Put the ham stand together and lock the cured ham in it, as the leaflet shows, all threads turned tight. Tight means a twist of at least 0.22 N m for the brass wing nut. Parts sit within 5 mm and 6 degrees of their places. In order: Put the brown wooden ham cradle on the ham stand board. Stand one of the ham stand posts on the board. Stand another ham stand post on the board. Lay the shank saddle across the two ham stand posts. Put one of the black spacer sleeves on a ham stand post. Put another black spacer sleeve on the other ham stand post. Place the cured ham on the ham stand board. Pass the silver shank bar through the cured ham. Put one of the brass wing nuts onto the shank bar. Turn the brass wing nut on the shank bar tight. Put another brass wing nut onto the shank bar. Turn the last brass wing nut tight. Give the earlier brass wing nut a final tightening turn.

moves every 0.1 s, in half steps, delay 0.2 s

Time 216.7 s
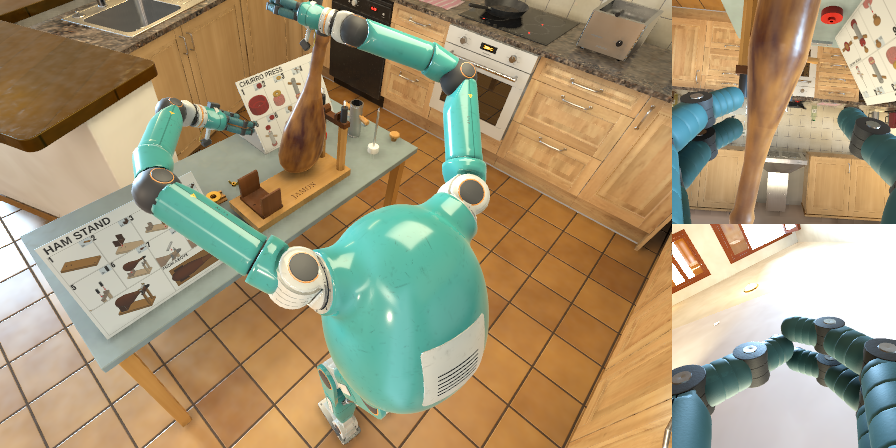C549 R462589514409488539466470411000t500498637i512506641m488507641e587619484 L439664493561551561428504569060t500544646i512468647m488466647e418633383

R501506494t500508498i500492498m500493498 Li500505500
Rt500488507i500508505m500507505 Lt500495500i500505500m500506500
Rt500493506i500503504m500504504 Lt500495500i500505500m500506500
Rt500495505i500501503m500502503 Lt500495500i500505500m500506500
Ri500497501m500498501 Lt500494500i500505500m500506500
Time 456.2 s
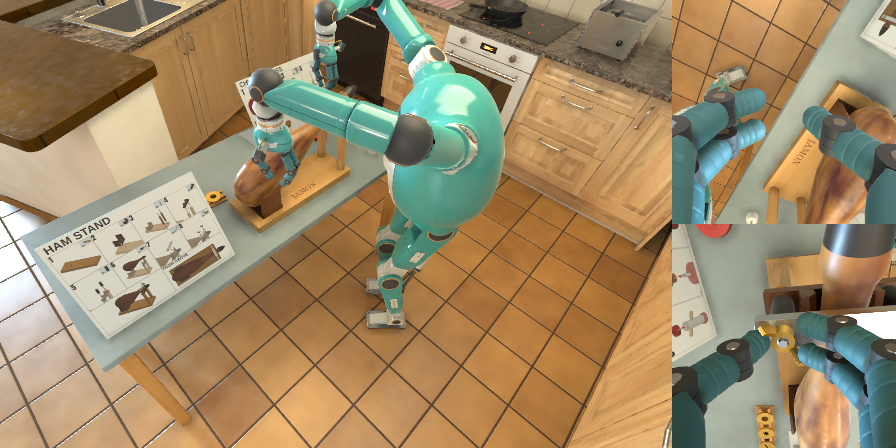C549 R497668557500600500556500417018t500482646i512516647m488517647e543610617 L470654422501600499405501532024t500521646i512480646m488480646e537602388

R498482502500452500500e502494498
R496478503500414500500
R496480503500396500500m500501500
R496488503500390500500
R496498503500390502500
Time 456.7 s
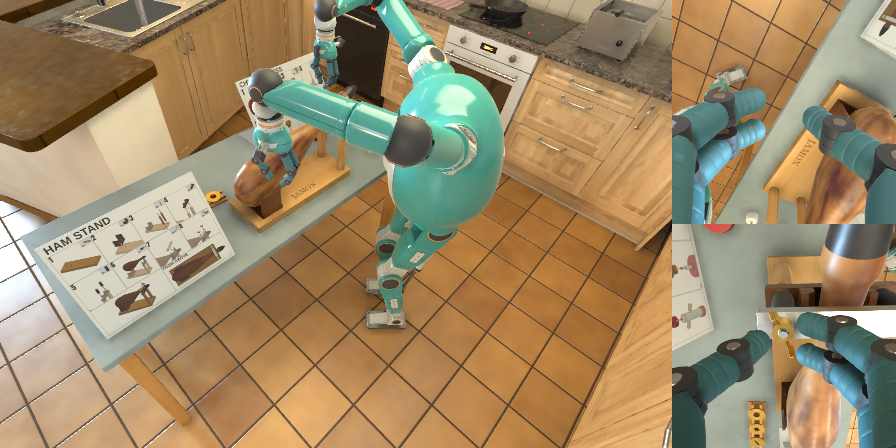C549 R496663558500600500586500449017t500482645i512516647m488516647e542610617 L470654422501600499405501532024t500521646i512480646m488480646e537602388

R494500501500390502500e496506501
R494500501502390500500
R494500499500390500500
R495502497500390500500
R495500497500390502500
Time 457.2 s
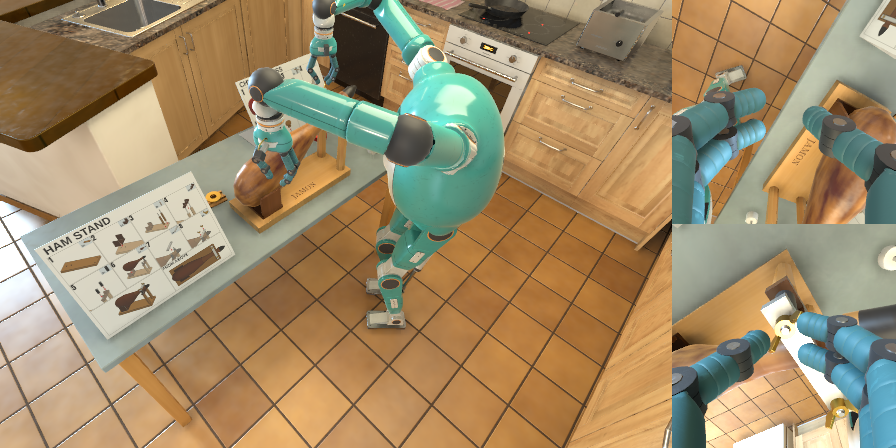C549 R495663558500600500592500539017t500482645i512516647m488517647e541612617 L470654422501600499405501532024t500521646i512480646m488480646e537601388

R497500496500388502500e491508497
R499500494500390500500
R499500494500388500500
R499500496500390500500
R501502496500392500500e494510499
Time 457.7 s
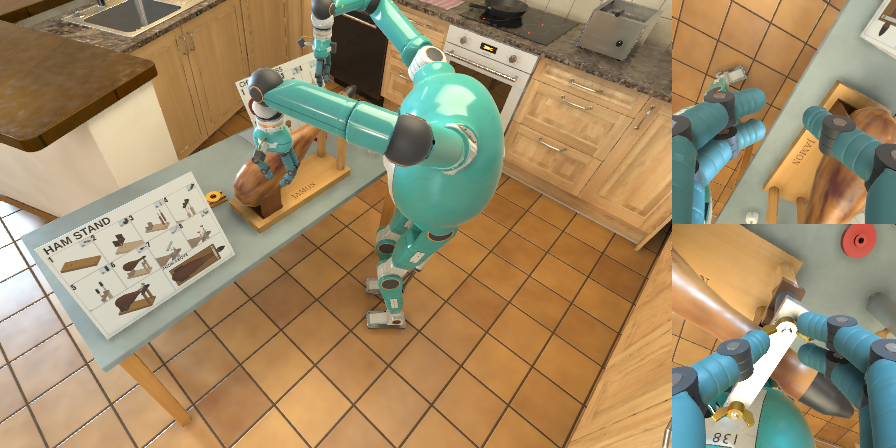C549 R494663557500600500502500600017t500482645i512516647m488517647e537617617 L470654422501600499405501532024t500521646i512480646m488480646e537602388

R501512496500404500500
R501522496500420500500
R502524498500454500500
R500516500500484500500
R500508500
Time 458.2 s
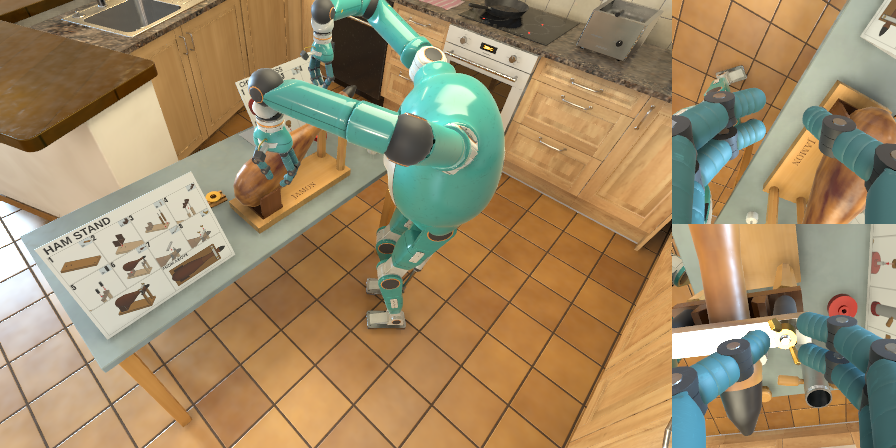C549 R495666556500600500432500573017t500482645i512516647m488517647e536620617 L470654422501600499405501532024t500521646i512480646m488480646e537601389

hold
hold
hold
R498500502498514500500
R498500502498528500500
R498500502500534500500
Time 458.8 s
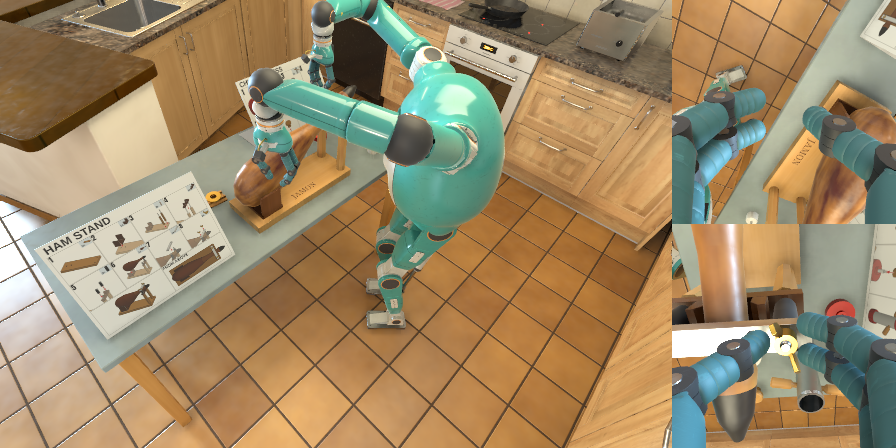C549 R495668556500600500430500571017t500482645i512516647m488517647e535622618 L470654422501600499405501532024t500521646i512480646m488480646e537601389

R498500502500536500500
R498500502500540500500
R500500502500542500500e506488499
R498500502500544500500
R498500502500544500500
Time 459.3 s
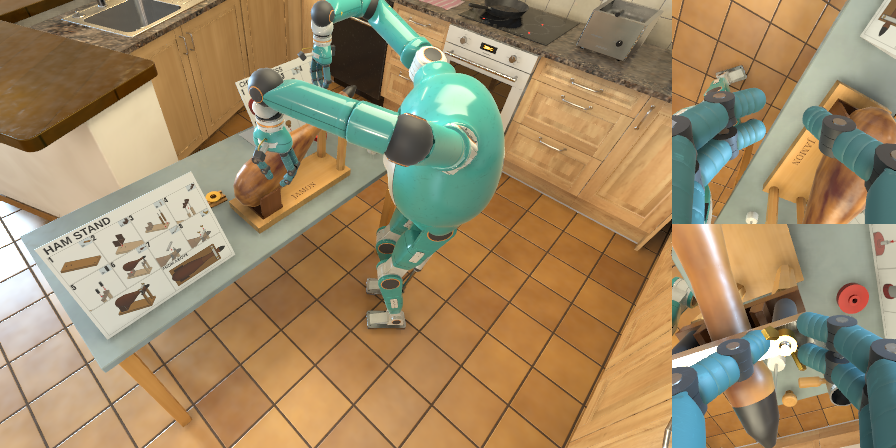C549 R494668556500600500460500591018t500482645i512516647m488517647e537620618 L470654422501600499405501532024t500521646i512480646m488480646e537601389

R498500502500544500500
R500500502500544500500
R500500502500544500500
R500500502500544500500
R500500502500546500500
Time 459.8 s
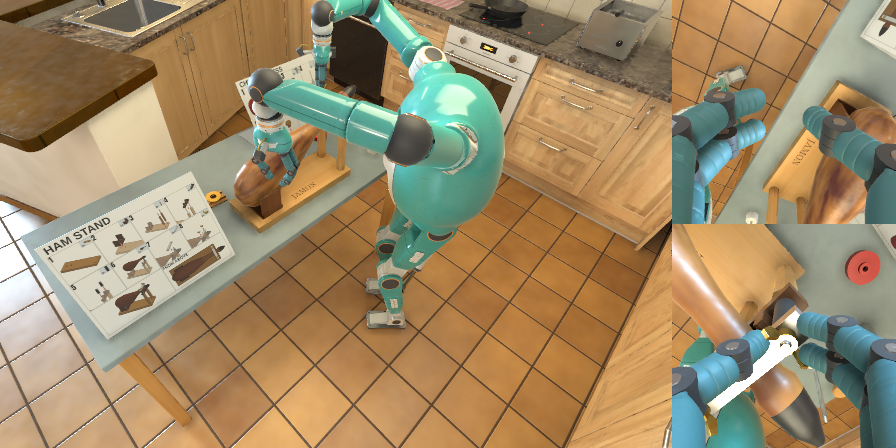C549 R494668557499600500496500600018t500482646i512516647m488517647e537619618 L470654422501600499405501532024t500521646i512480646m488480646e537601389

R502500502500546498500
R502500502500544498500
R500500502500544500500e506490501
R500500502500544500500
R502500502500544500500m500498499
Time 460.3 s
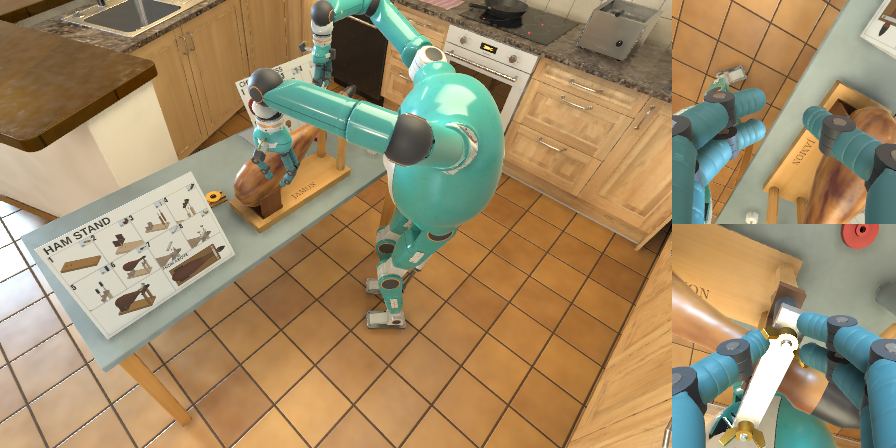C549 R494668557500600500542500591018t500482646i512516647m488518647e538618618 L470654422501600499405501532024t500521646i512480646m488480646e537601388

R502498502500544500500
R502500502500544500500
R502500500500544500500
R502500500500544500500
R502500500500546500500m500497499
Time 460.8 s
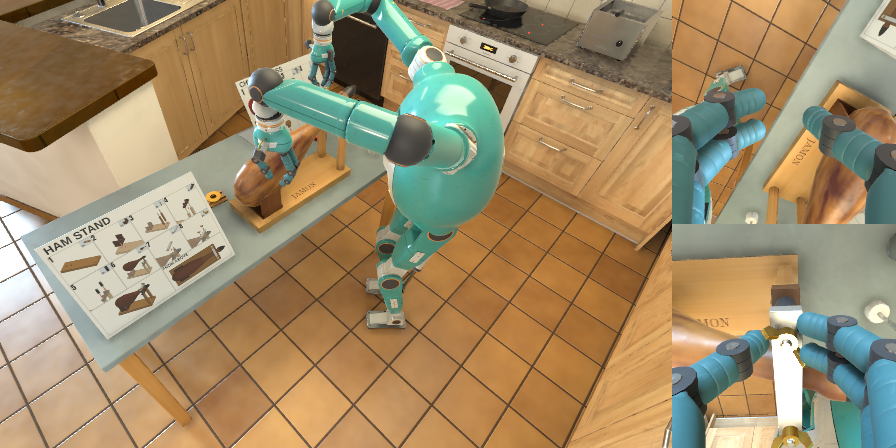C549 R495668558499600500575501566019t500481646i512516647m488518647e539617619 L470654422501600499405501532024t500521646i512480646m488480646e537602388

R502500500500546500500
R502498500500544498500e506490499
R502498500500544498500m500496499
R504500497500544500500t500502500
R504500497500546500500
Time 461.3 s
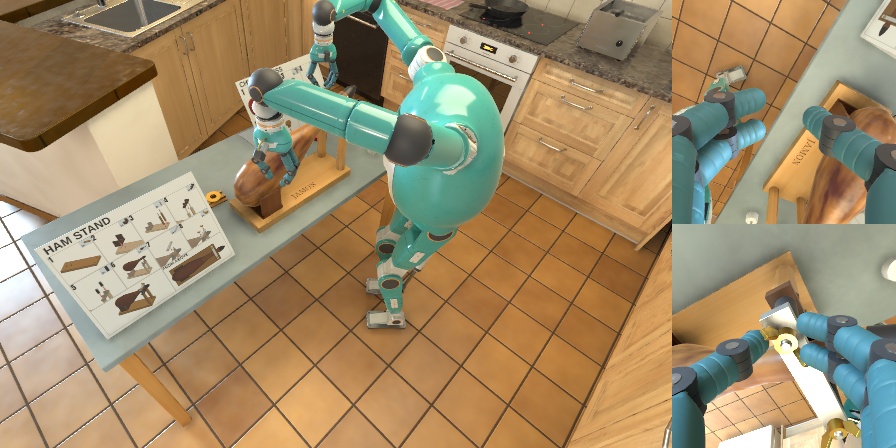C549 R495668558500600500594500533019t500481646i512516647m488518647e540615618 L470654422501600499405501532024t500521646i512480646m488480646e537601388

R502500500500546500500
R502500498500544500500t500503499m500495499
R502500498500546500500
R502500498500544500500
R502500498498532500500t500504499
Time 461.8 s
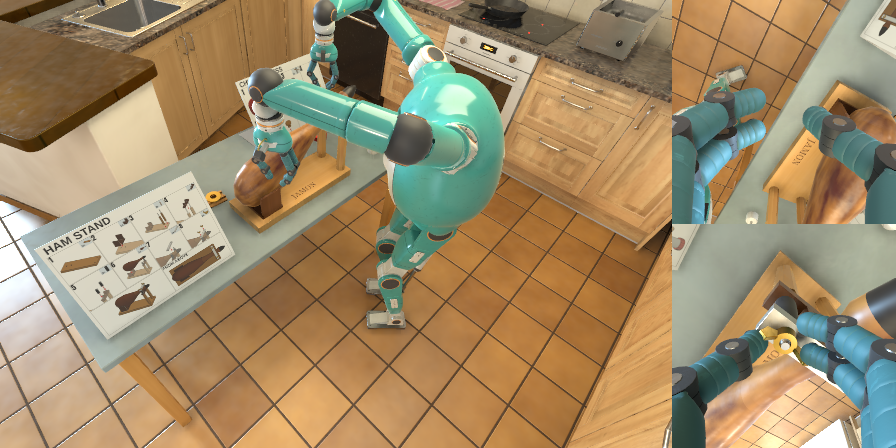C549 R496668558500600500600501491020t500481646i512516647m488518647e541614618 L470654422501600499405501532024t500521646i512480646m488480646e537601389

R502500498498522500500t500504498m500494498
R500500498500518500500t500505498
R500500498500516500500
R500500498500516500500m500494498e504492499
R500500498500516500500t500506498m500493498
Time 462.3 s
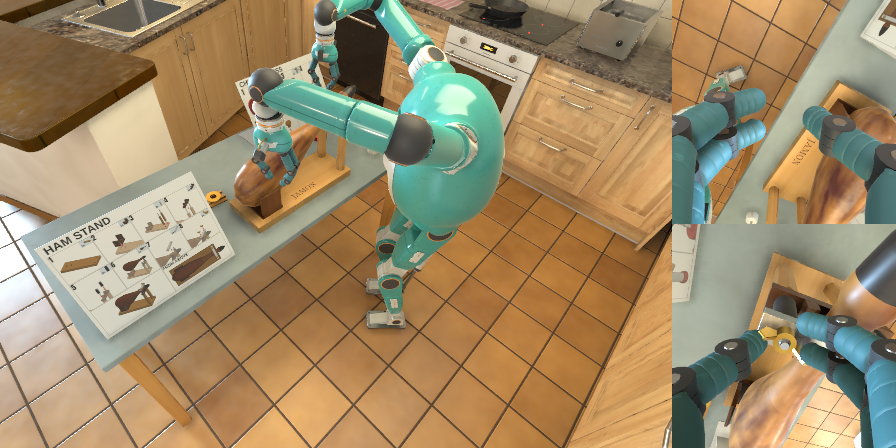C549 R496668558499600500593500464020t500480646i512516647m488518647e542614619 L470654422501600499405501532024t500521646i512480646m488480646e537601389

R500500500500500500500
Rt500507498
Rm500492498
Rt500507498
hold
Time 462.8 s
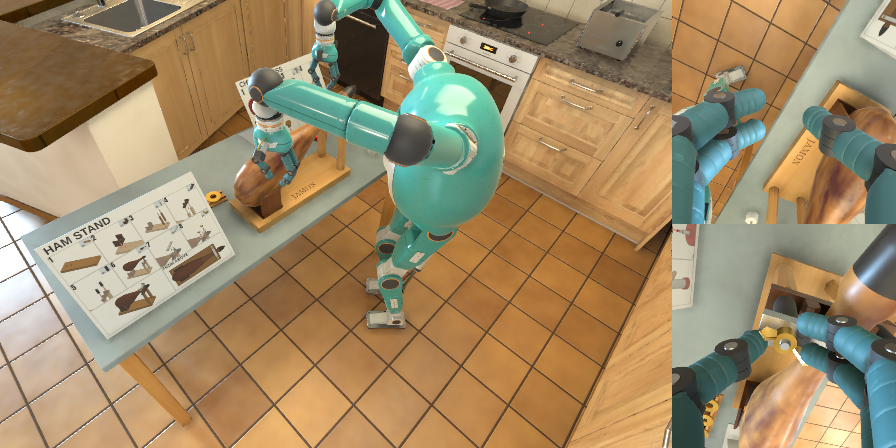C549 R496668558499600500592500460020t500480646i512516647m488518647e542613618 L470654422501600499405501532024t500521646i512480646m488480646e537602388

R500500498500500500500t500505498i500503500m500493497
R500500500500478500500t500504498i500504500m500495497
R498500500500448500500i500503500
R496500501500452500500t500503498
R498500500500478500500m500499499
Rt500498500
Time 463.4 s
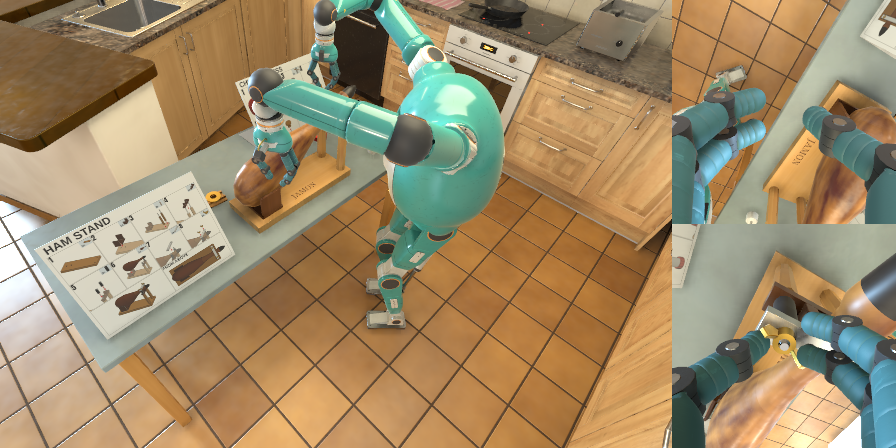C549 R496668558500600499599500486017t500483644i512520647m488515645e541614619 L470654422501600499405501532024t500521646i512480646m488480646e537602388

Rt500496502m500501501
R500498500t500495502i500501500m500504502
R500476500500496502500t500495501i500502500m500506502
R500446500500492502500
R500438502500474502500m500504500
R502448500500450500500m500502500
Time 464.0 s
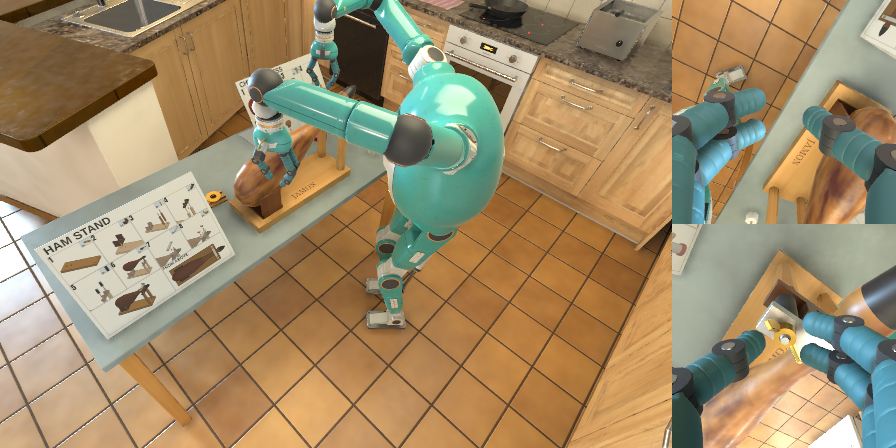C549 R496664558499600500600501490025t500478645i512521647m488519646e542614619 L470654422501600499405501532024t500521646i512480646m488480646e537602388

R502458498502436500500
R504466497502432500500
R507474493500434500500e497492492
R512480486500434500500
R519488481500432500500
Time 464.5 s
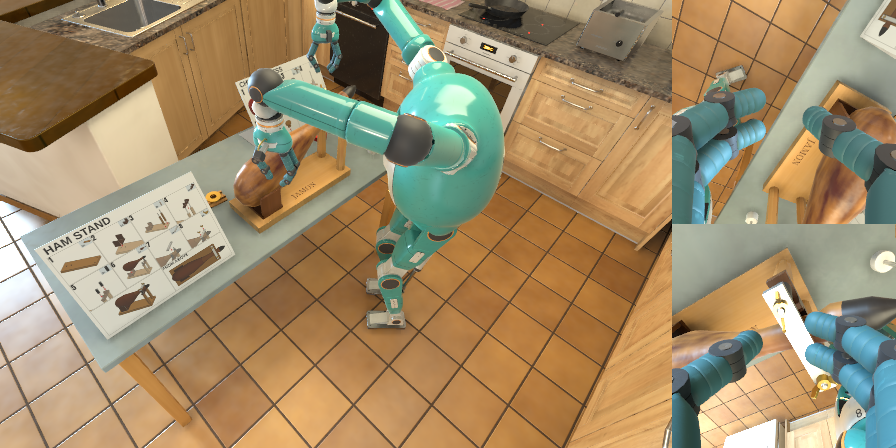C549 R496652558499600500592501540028t500477645i512522647m488522646e541611617 L470654422501600499405501532024t500521646i512480646m488480646e537602388

R523498476502434500500
R524500474502434500500
R524500472500432500500
R526500472500432500500e493498493
R526500474500434500500
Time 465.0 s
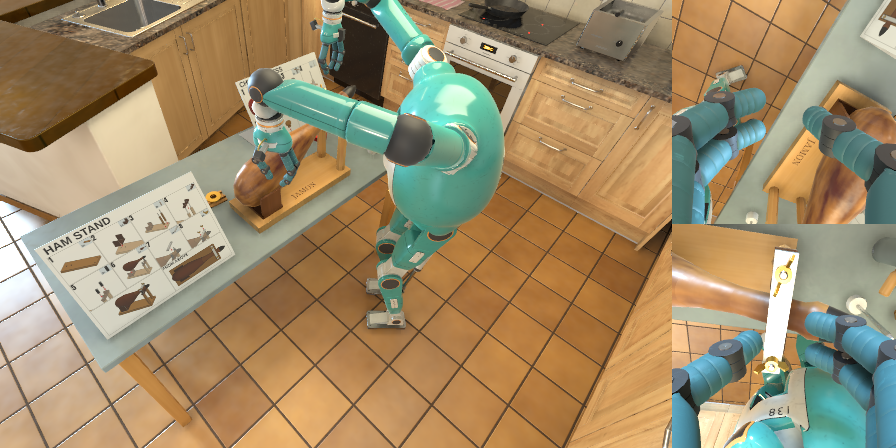C549 R502649552499600500550500587028t500477645i512522647m488522646e539611615 L470654422501600499405501532024t500521646i512480646m488480646e537601388

R526500474500434500500
R524504474500434500500
R522506474500434500500
R521512477500434500500
R517522481500434498500e485512494
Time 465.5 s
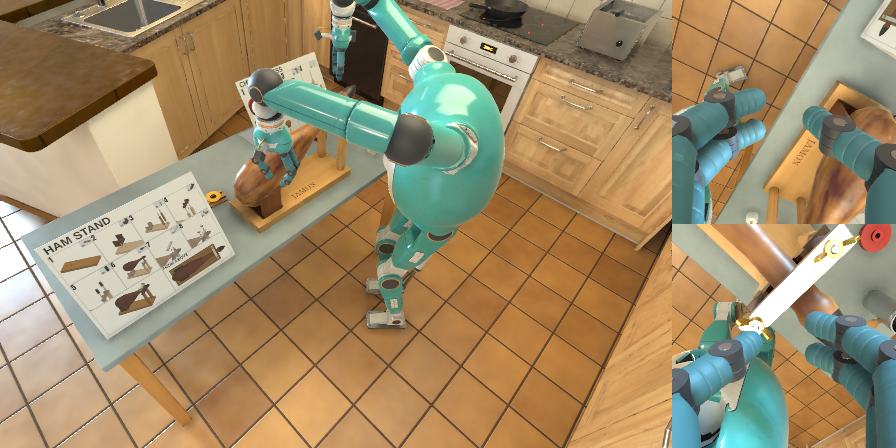C549 R509650545499600500488500599028t500477645i512522647m488522646e536611613 L470654422501600499405501532024t500521646i512480646m488480646e537601389

R516528483500432500500
R514530486502432500500
R514530486500434500500
R512528486500442500500
R510522488500454500500
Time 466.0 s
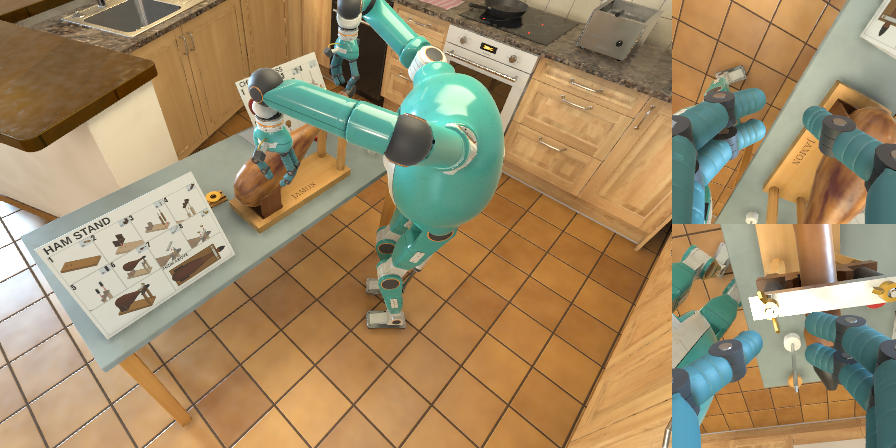C549 R514656540499600501431499572028t500477645i512522647m488522646e531616611 L470654422501600499405501532024t500521646i512480646m488480646e537602388

R505514493500470500500
hold
hold
R500510498500500498500e502498500
R499522494500498498500
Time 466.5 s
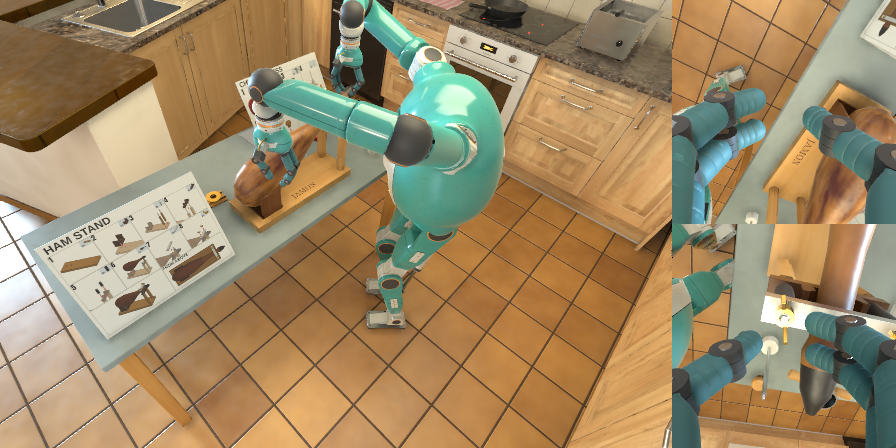C549 R516661538499600500413499548028t500477645i512522647m488522646e528620610 L470654422501600499405501532024t500521646i512480646m488480646e537601388

R499532496
R500536498
R500528500
R500518500
hold
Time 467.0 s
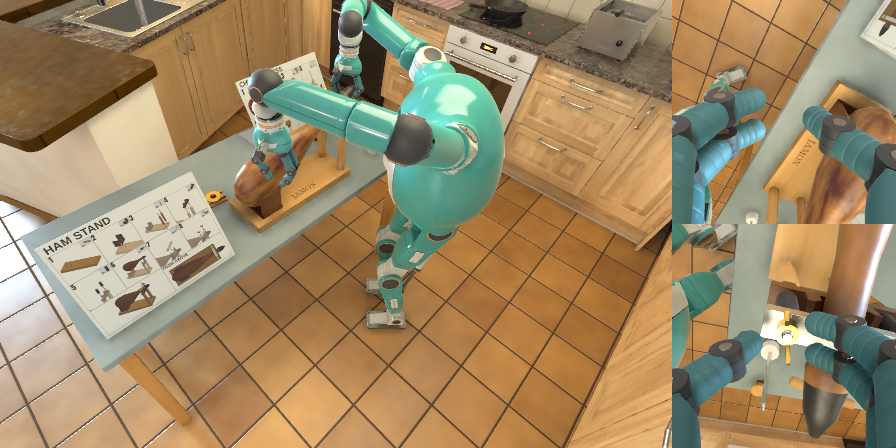C549 R516668537500600500412500548028t500477645i512522647m488522646e527622610 L470654422501600499405501532024t500521646i512480646m488480646e537601389

hold
hold
Rt500505500i500495500m500495500
hold
Ri500495500
Rt500505500i500495500m500495500
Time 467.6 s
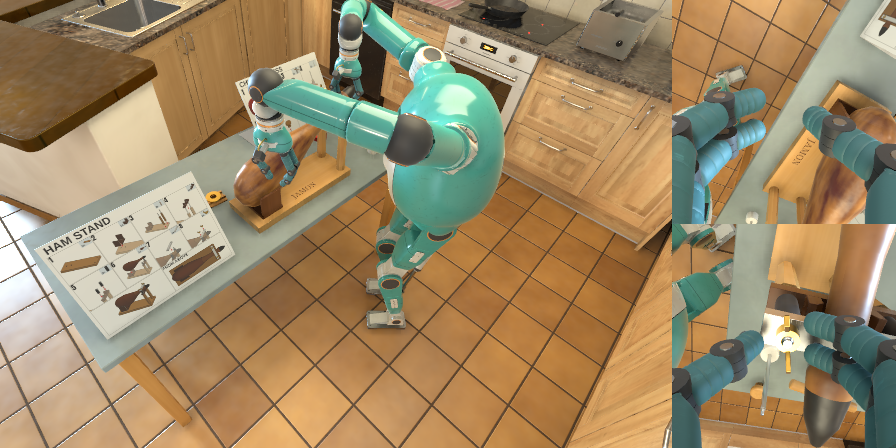C549 R516669537500600500412500548024t500479645i512520647m488520646e527623610 L470654422501600499405501532024t500521646i512480646m488480646e537601389

Rt500504500i500495500m500495500
Rt500504500i500495500
Rt500505500i500494500m500495500
Ri500494500m500499500
Rt500499500i500494500
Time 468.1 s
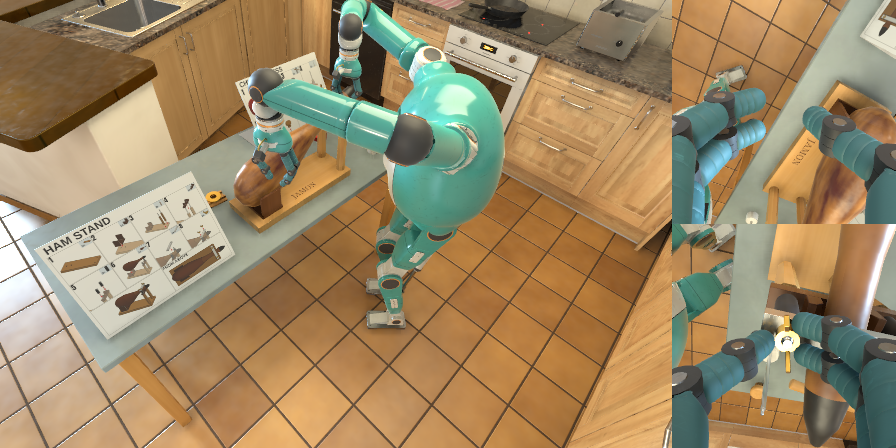C549 R516669537500600500412500548011t500485645i512513647m488514647e527623610 L470654422501600499405501532024t500521646i512480646m488480646e537601389

Rt500503499i500497499m500497499
Rt500508497i500494497m500493498
Rt500513494i500491495m500490496
Rt500513494i500490495m500490496
Rt500513494i500489495m500489496
Rt500512495
Rm500490496
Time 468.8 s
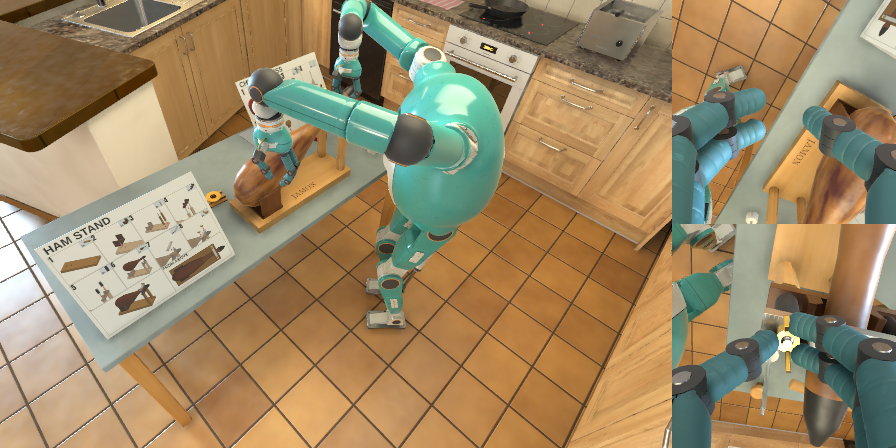C549 R516669537500600500412500548006t500488645i512510647m488512646e527623610 L470654422501600499405501532024t500521646i512480646m488480646e537601389

hold
R498502498500508500500
R495502497500522500500
R495500497500530500500
R497500496500534500500
R497502496500534500500
R498502498500534500500i500493497m500489496
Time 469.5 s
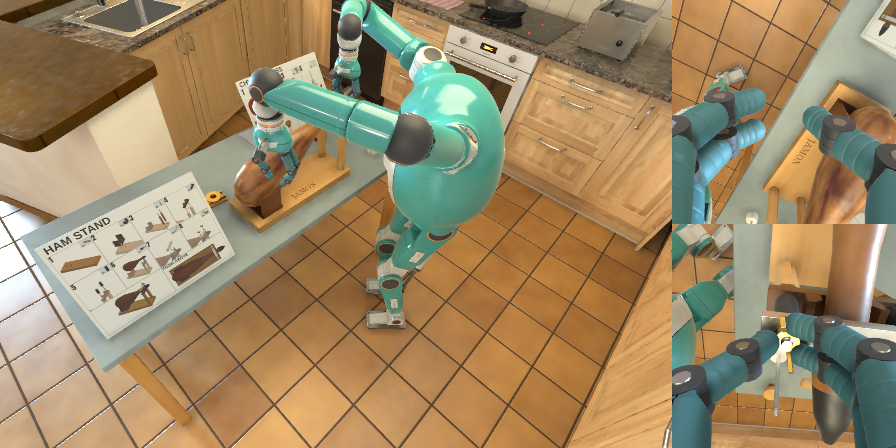C549 R516669537501600500421500562004t500489645i512508646m488512646e527622610 L470654422501600499405501532024t500521646i512480646m488480646e537601389

R498502498500536500500
R500502498500536500500t500508497i500495498m500487495
R500504498500534500500i500495498m500488496e506488501
R500504498500534500500t500506498m500488495
R502504498500536500500
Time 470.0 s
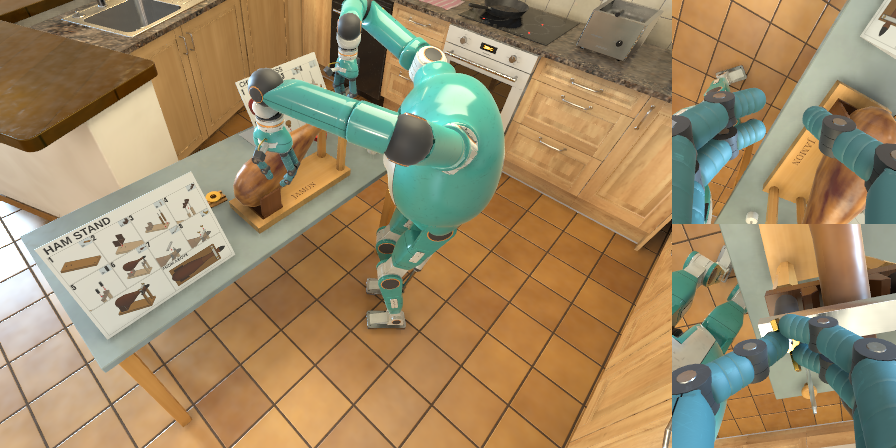C549 R515669537501600500445500584000t500495642i512505645m488513647e528620610 L470654422501600499405501532024t500521646i512480646m488480646e537601389

R500504498500536500500m500487495
R500504498500536500500
R502504498500536500500
R502504498500534500500
R500504498502536500500
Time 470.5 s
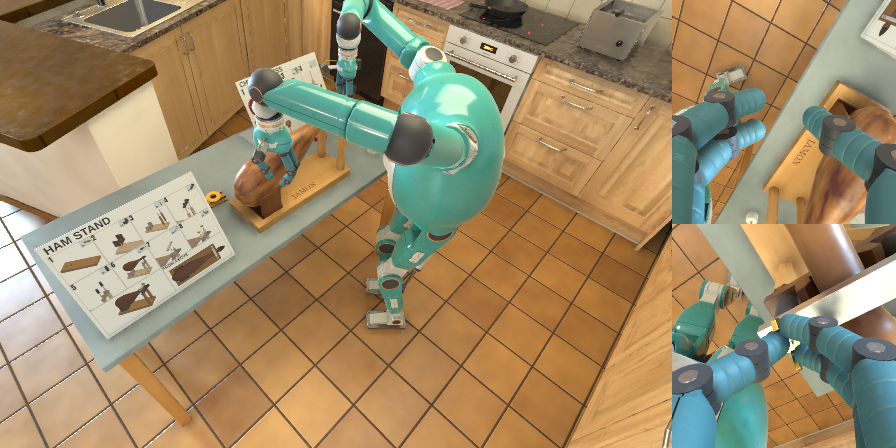C549 R515669537501600500472501596000t500495642i512505645m488514647e529618610 L470654422501600499405501532024t500521646i512480646m488480646e537601389

R500504498502536500500
R502504498500536500500
R502504498500530500500
R499504496500522500500
R499504496500516500500
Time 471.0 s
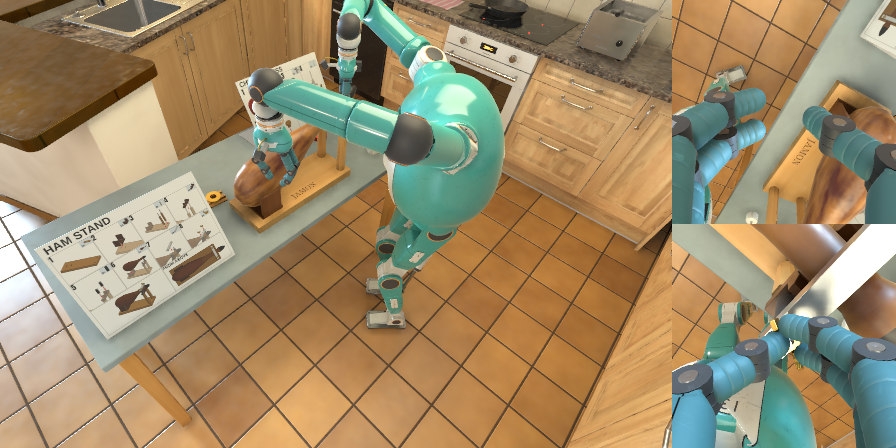C549 R515669537500600500504500600000t500495642i512505645m488514648e530617610 L470654422501600499405501532024t500521646i512480646m488480646e537601389

R502504498500512500500
R502504498500512500500
R501504496500514500500
R501504496500514500500
R501504496500514500500
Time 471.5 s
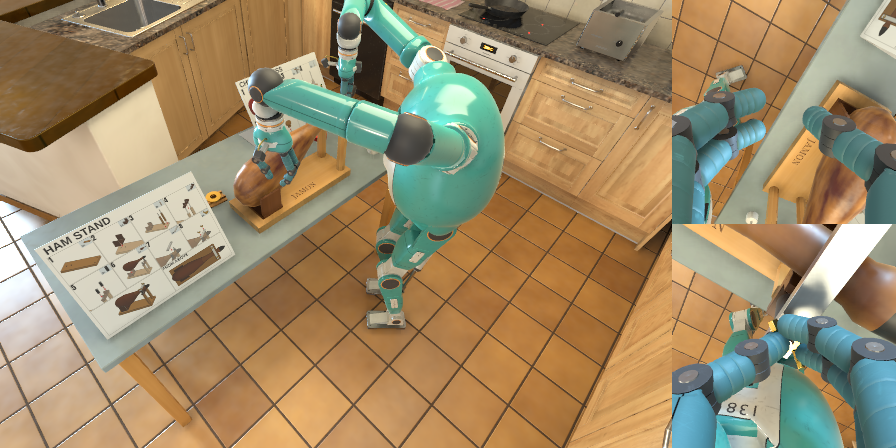C549 R515668537500600500518500598000t500495643i512504645m488515648e530616610 L470654422501600499405501532024t500521646i512480646m488480646e537601389

R500506498500512500500i500497499
R500506498500512500500e502494498
R502506498500514500500
R502506498502514498500
R501506496502514498500
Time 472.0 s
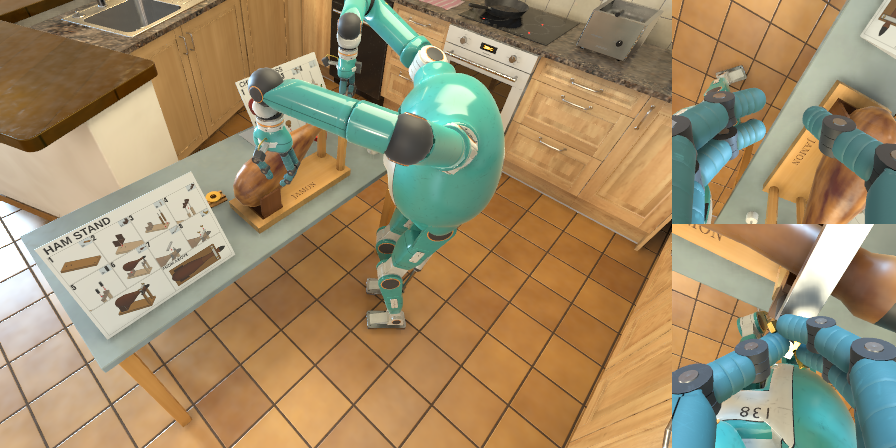C549 R515668537500600499528501596000t500495642i512503645m488516648e531615610 L470654422501600499405501532024t500521646i512480646m488480646e537601389

R501506496500514500500
R502506498500512500500i500499499
R502506498500512500500
R501506496500514498500
R501506496500514498500
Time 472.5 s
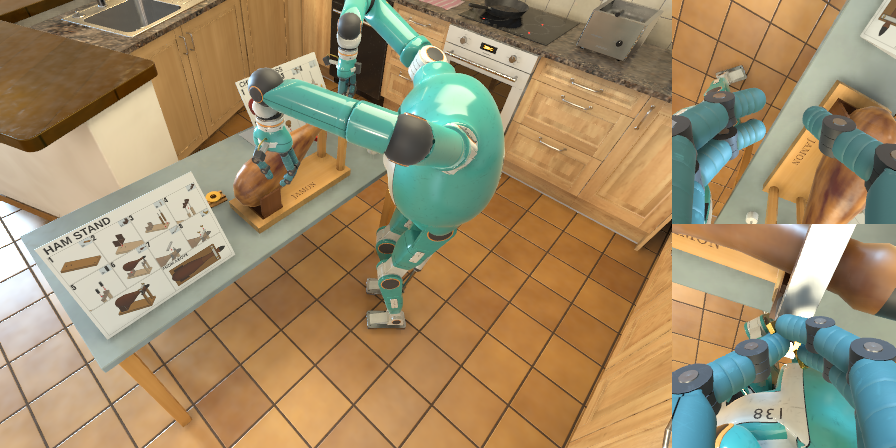C549 R515668537500600500538500592000t500495642i512503645m488516648e531615610 L470654422501600499405501532024t500521646i512480646m488480646e537601389

R500506498500514500500
R500506498500514500500
R501506496500514500500
R501506496500514498500
R501506496500514498500t500505498m500483493
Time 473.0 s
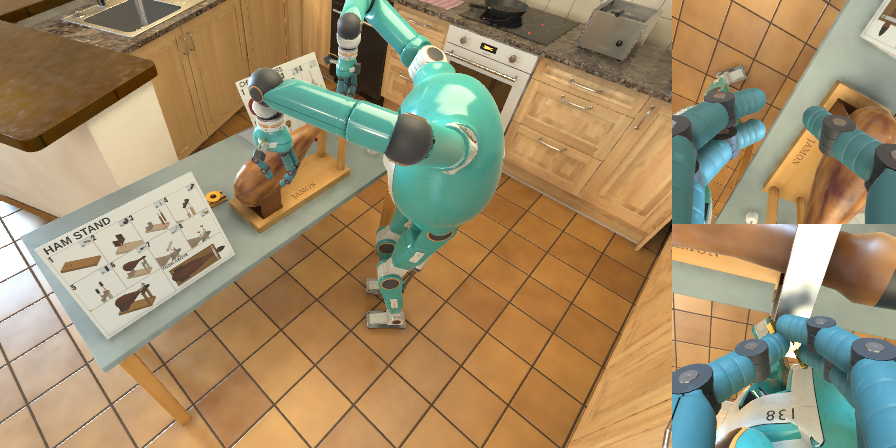C549 R515668537500600500548500588000t500495642i512503644m488517648e531614610 L470654422501600499405501532024t500521646i512480646m488480646e537601389

R500506498500514500500i500500501
R500506498500514500500
R501506496500514498500
R501506496500514498500t500504498i500496497
R498500500500498500500
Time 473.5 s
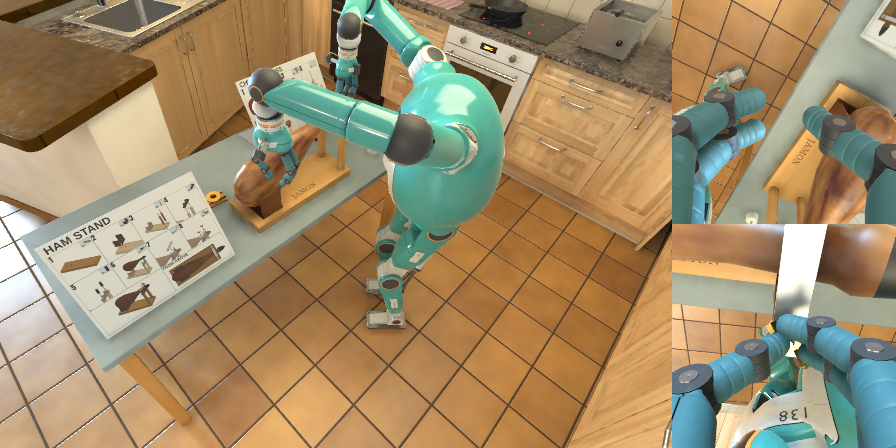C549 R515668537500600500557501582000t500495642i512504645m488517648e532614610 L470654422501600499405501532024t500521646i512480646m488480646e537601389

hold
Rt500505498i500498499m500481492
R501500496
hold
R500500498500500500500
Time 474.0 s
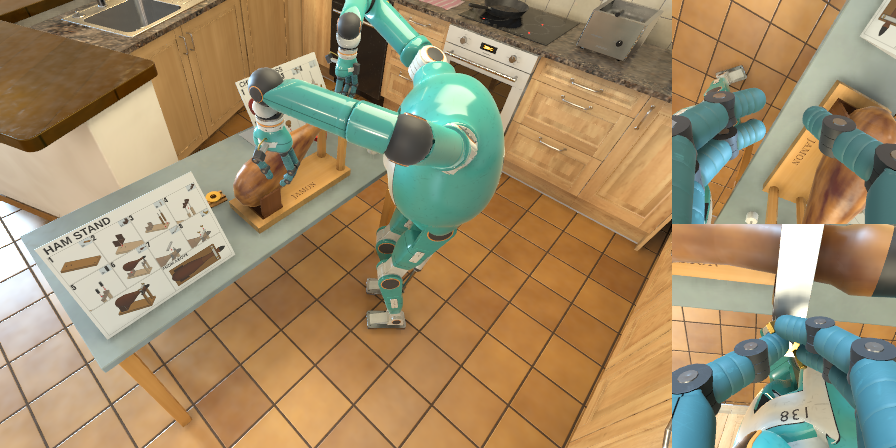C549 R515668537500600500558500582000t500495643i512503644m488516648e532614610 L470654422501600499405501532024t500521646i512480646m488480646e537601388

hold
R500500498
hold
Ri500499500m500486494
R499500496500492498500t500502499i500499500m500495498
R499500494500482498500t500499500i500501500m500501500
R501502496500486500500t500498500i500502500m500502500
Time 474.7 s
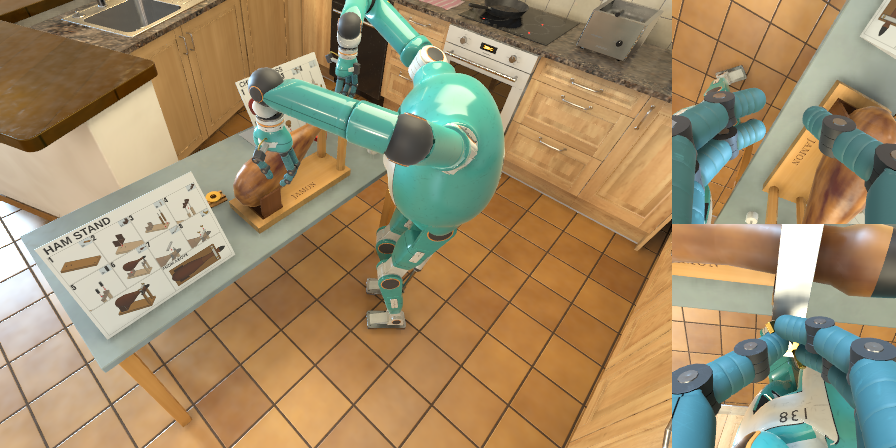C549 R515668537499600500557501582000t500494643i512502644m488515648e532614610 L470654422501600499405501532024t500521646i512480646m488480646e537601388

Rt500496501i500503500m500503500
Rt500494501i500503500m500503500
Rt500485503i500514501m500508499
R500500498t500484502i500517501m500507498
Rt500490502i500518502m500504499
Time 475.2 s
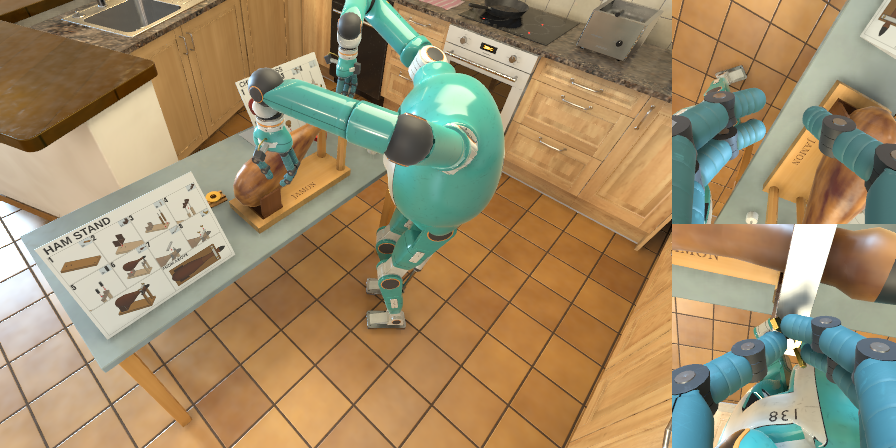C549 R515668537499600500550500587004t500492643i512507645m488519648e531614610 L470654422501600499405501532024t500521646i512480646m488480646e537601388

R500500500i500507501m500498500
Ri500501501m500496500
Rt500503500i500498500m500497500
R497498507500498498500t500504500i500496500m500494500
R494496511500494498500t500503500i500495500
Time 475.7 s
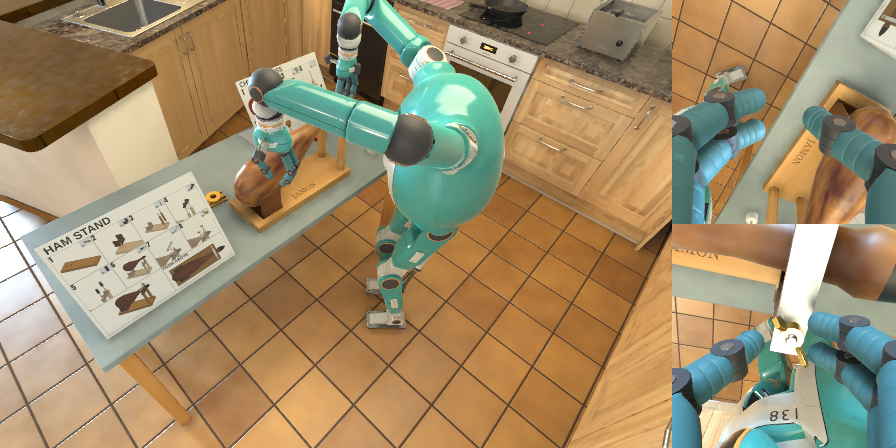C549 R515668536499600500550500587028t500478645i512523646m488523647e531614610 L470654422501600499405501532024t500521646i512480646m488480646e537601389

R495498509
R499498504500500500500t500505499i500497500m500497499
R500500502500516500500t500501500m500499500
R500500502500534500500t500499500
R502500502500542500500
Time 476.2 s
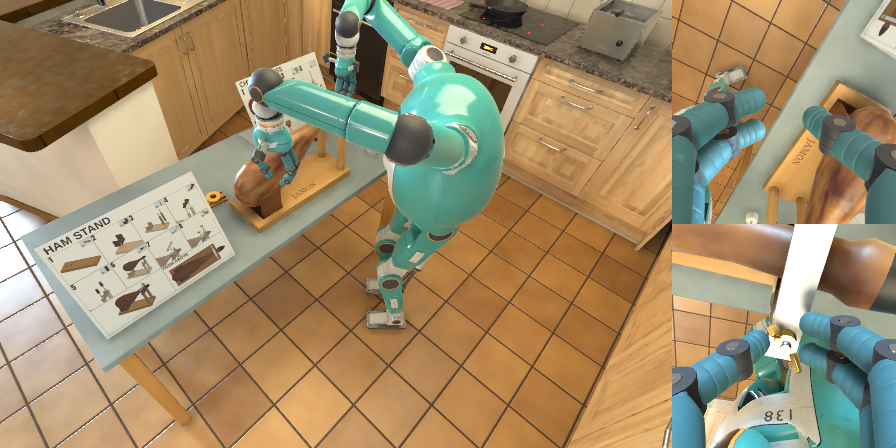C549 R514668538500600500548500588018t500482645i512518646m488517647e532615611 L470654422501600499405501532024t500521646i512480646m488480646e537601389

R502500502500542500500t500499500
R500500502500540500500
R500500500500538500500
R500500502500538500500t500501500m500499499
R502500502500540500500t500502500e508488499
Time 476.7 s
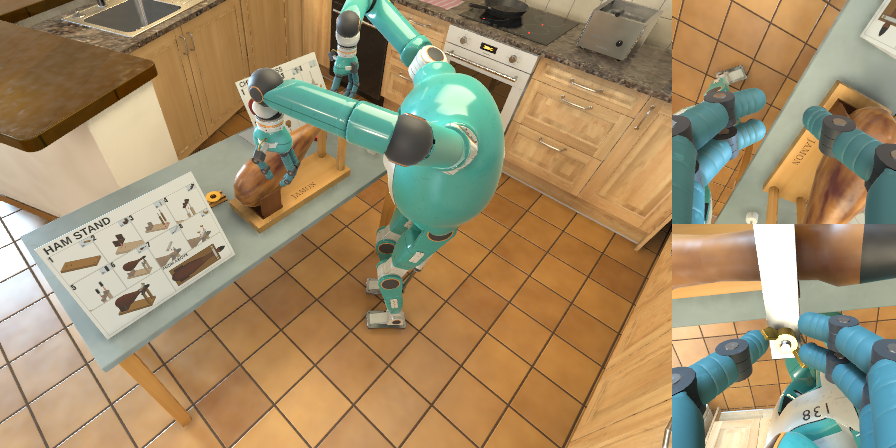C549 R514668539500600499576500565020t500481646i512517646m488518647e533614611 L470654422501600499405501532024t500521646i512480646m488480646e537601388

R502502502502542500500m500496498
R504502499500542498500t500507498i500499500m500494498
R506500497500540498500t500511497i500496499m500491498
R504500497500540500500t500514495i500493498m500487497
R503500495500540500500t500514494i500493497m500487496
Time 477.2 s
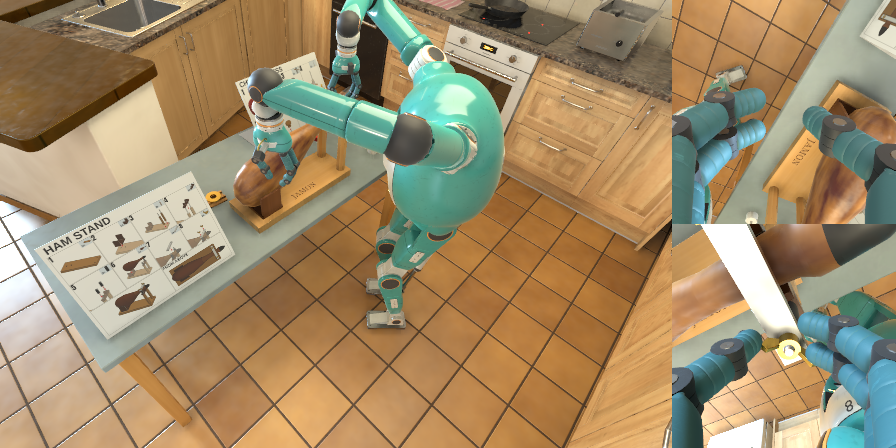C549 R514668539500600500594500534026t500477647i512517646m488522647e535611612 L470654422501600499405501532024t500521646i512480646m488480646e537601389

R503498495500540500500t500507497i500496499m500490497
R501498494500540500500t500493503i500505502m500501501
R501498494498540500500m500503501
R499500494498526500500i500506502m500503501
R499500494m500502500e504492497
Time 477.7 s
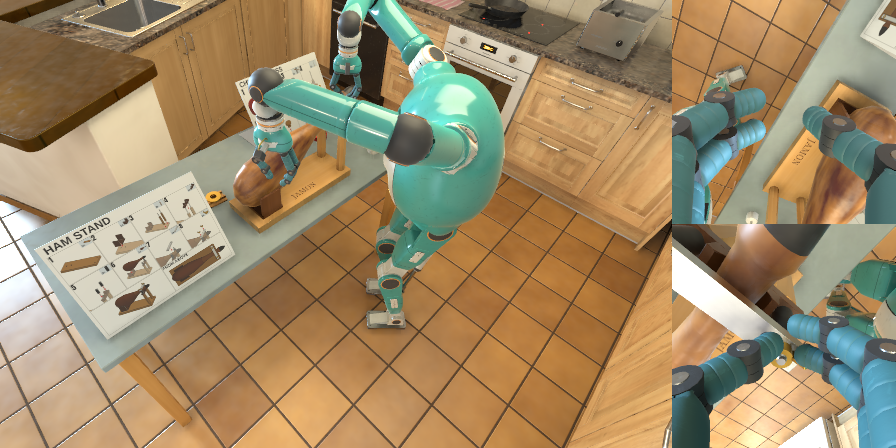C549 R515668540501600500600499493010t500487644i512513645m488516646e536609612 L470654422501600499405501532024t500521646i512480646m488480646e537601389

hold
hold
R500500498500500500500 L500500498
hold
Rm500499500
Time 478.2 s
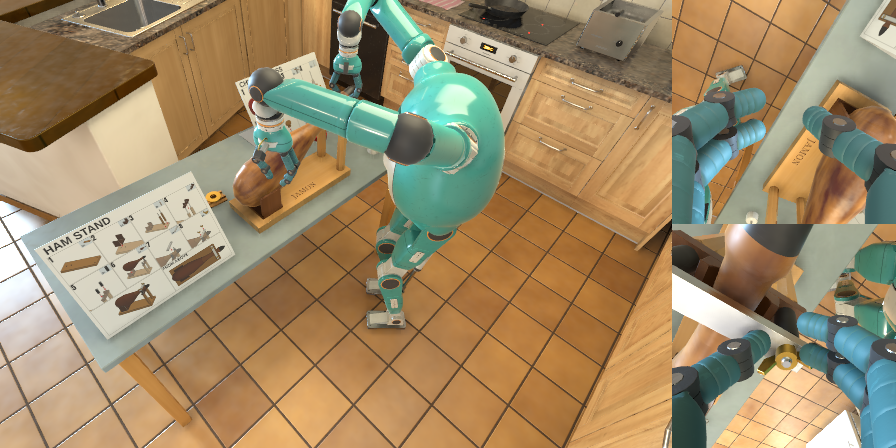C549 R515668539500600500599500485018t500482646i512517647m488518647e537608611 L470654422501600499405501532024t500521646i512480646m488480646e537601389

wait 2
R499496496t500499500
R500484498t500495500i500505500m500506500
R500470498500494500500t500495500
R501472496500472500500m500507500
R501484494500450500500m500504500
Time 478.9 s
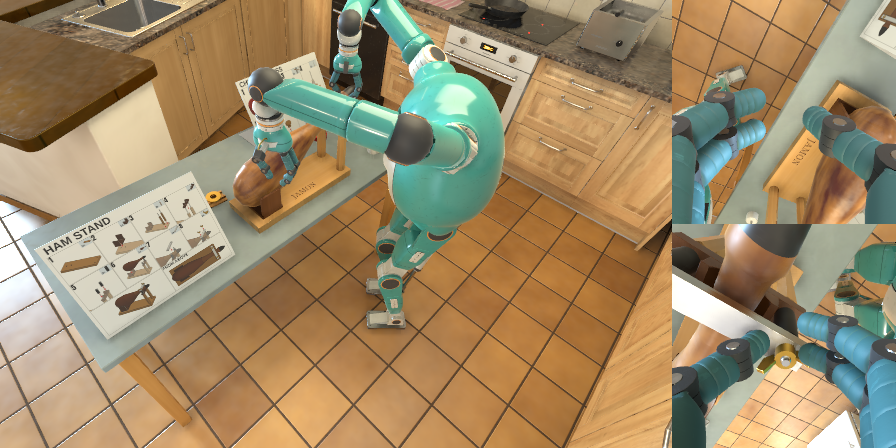C549 R515667540500600500599500485020t500481646i512518647m488518647e537608612 L470654422501600499405501532024t500521646i512480646m488480646e537601389

R499496492500436500500m500501500
R497500492500432500500m500498500
R497500492498432500500m500498500e489508496
R499500492498432500500e491506495
R501500492500432500500
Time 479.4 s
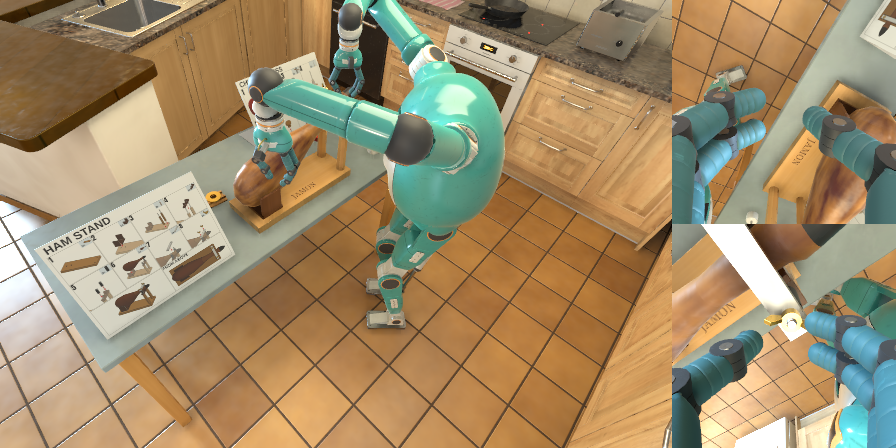C549 R515663538500600500593500536028t500477646i512522647m488523647e535610610 L470654422501600499405501532024t500521646i512480646m488480646e537601389

R499500492500430502500
R499500492500430500500
R499500492500432500500
R498500490500432500500
R499500492500434500500e489510494
